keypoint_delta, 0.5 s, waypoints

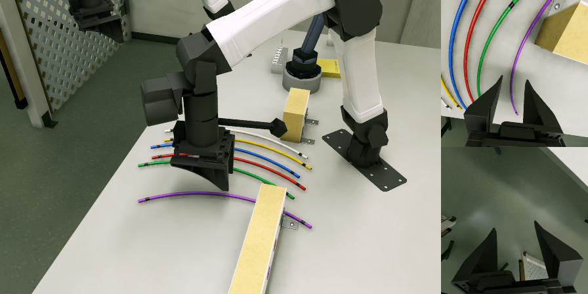R -274 501 1045, 5 100 3, 47 0 -88, 75. L 15 564 569, 2 100 -2, -18 -2 -98, 45. Camera 1418, 0 65 76, 100 0 0

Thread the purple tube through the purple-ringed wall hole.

L502542501499501520493501482
